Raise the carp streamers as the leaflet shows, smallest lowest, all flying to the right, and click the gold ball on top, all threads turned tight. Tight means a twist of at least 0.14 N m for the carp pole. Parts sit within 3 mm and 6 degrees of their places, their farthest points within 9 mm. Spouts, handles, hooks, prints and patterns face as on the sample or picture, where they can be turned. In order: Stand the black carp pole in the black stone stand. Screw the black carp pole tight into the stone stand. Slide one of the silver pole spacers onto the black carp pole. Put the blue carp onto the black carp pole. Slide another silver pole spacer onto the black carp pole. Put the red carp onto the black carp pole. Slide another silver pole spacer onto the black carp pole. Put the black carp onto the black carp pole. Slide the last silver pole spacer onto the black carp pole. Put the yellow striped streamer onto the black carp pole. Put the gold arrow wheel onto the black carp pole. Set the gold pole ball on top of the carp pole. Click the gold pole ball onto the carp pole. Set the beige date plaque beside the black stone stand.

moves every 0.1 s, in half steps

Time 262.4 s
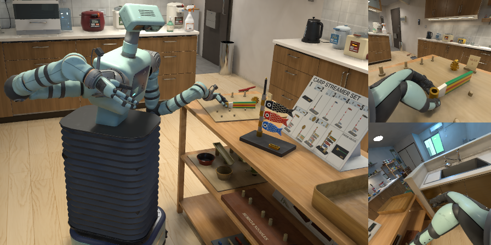C522 R464590534585540535529521407081t513490603i518589604m503590605e359599570 L565669738577563487483500401017t513476605i520447606m506446606e466681739

Lt500501500i500506500m500501500
Lt500496499i500502499m499502499
Lt501490497i499503498m499504498
Lt501484495i499504497m499506497
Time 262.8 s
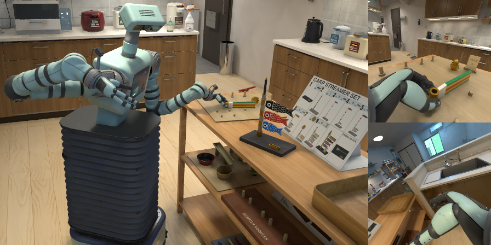C522 R464590534585540535529521407081t513490603i518589604m503590605e359599570 L565669738577563487483500401015t513475604i520448605m505448605e466681739

Li499506498m500506497
Lm500507497
hold
hold
L499486502t501481494i498509497m499509497
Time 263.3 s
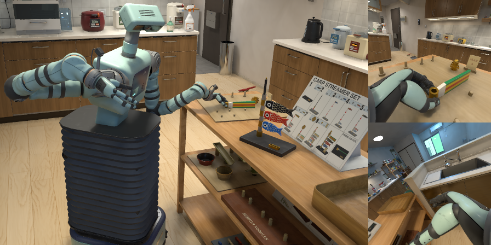C522 R464590534585540535529521407081t513490603i518589604m503590605e359599570 L565669738577563487483500401014t513474604i520448605m505448605e466681739

L499472502t501480493i498510497m499510496
L499456502t501479492i498510496e526500490
L499446502i499511496m500511495e536500485
L499452502e532500483
